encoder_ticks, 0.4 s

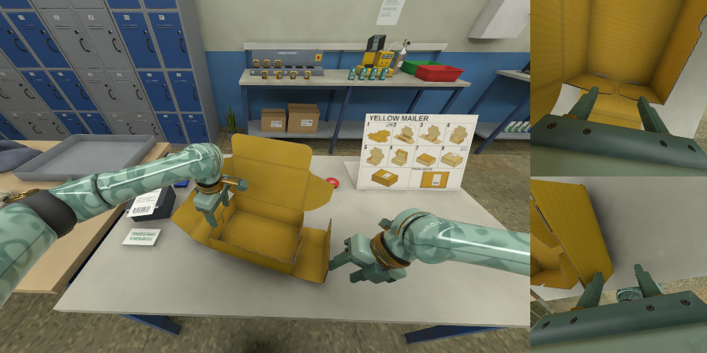R joints 86 63 -102 131 95 -65 99, 353 -174 847, 0 38 -92, -23 -90 -37, 54. L joints 75 39 -73 104 109 -116 -3, 484 178 869, 2 0 -100, -98 22 -2, 70. Torso joints 282. Base. Head 5 43. Camera 168 7 1324, 74 7 -67, 9 -100 0
3030,2768,887,3543,3134,1311,3172,54,2901,2496,1215,3234,3292,732,2015,70,282,0,0,2048,2108,2532

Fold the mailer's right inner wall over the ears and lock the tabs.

3142,2546,884,3450,3316,1218,3314,60,2887,2489,1213,3215,3282,740,2000,71,280,0,0,2048,2108,2532
